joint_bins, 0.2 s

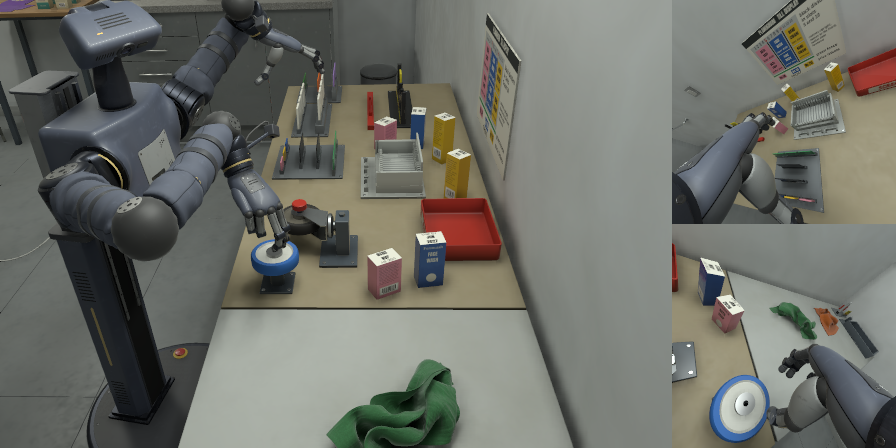R joints 106 38 -86 131 79 -116 124, 419 -156 151, 0 -1 -100, 79 -61 0, 52, tips 15 13 124, 24 80 125, 6 80 125, -10 40 66, -21 39 59. L joints 151 64 -99 130 102 -115 95, 346 292 300, 0 0 -100, -79 -61 0, 96, tips 15 36 106, 21 -129 107, 4 -130 108, -13 -131 104, -31 -125 83. Torso joints 631. Base. Camera 776 -1053 801, -20 81 -55, 98 22 -3

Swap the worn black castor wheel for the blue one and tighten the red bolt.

149 86 107 102 154 134 168 139 128 128 128 128 128 128 128 128 128 128 128 128 128 128 128 128 130 128 129 128 128 127 255 128 128 128 128 128 128 128 128 128 128 128 128 128 128 128 129 128 128 128
